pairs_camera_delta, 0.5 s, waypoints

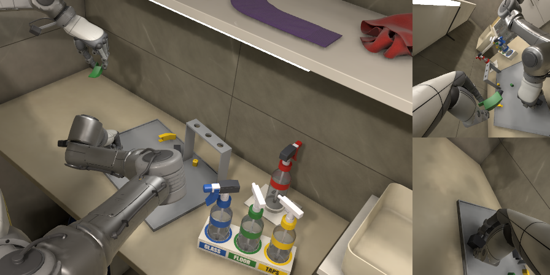R -302 75 1370, 15 78 61, 8 -62 78, 18, tips 16 33 134, 26 66 135, 7 67 135, -11 44 64. L -316 -215 1264, 9 63 77, -95 -17 25, 8, tips 16 -33 134, 17 -66 136, 7 -48 68, -11 -47 60. Base. Camera 976, 10 -77 -63

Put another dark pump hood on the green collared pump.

R: position x=-5 y=-33 z=-40 grip=-15 thumb thumb_x=+1 thumb_y=+18 thumb_z=-7 index index_x=-1 index_y=-9 index_z=-3 middle middle_x=-1 middle_y=-10 middle_z=-4 ring ring_x=+0 ring_y=+3 ring_z=-4 | L: position x=+0 y=+1 z=+0 grip=-8 thumb thumb_x=+0 thumb_y=-23 thumb_z=-8 index index_x=+4 index_y=+22 index_z=-9 middle middle_x=+0 middle_y=+1 middle_z=+0 ring ring_x=+0 ring_y=+0 ring_z=+0 | base forward=+1 left=+0 turn_left=+0.0
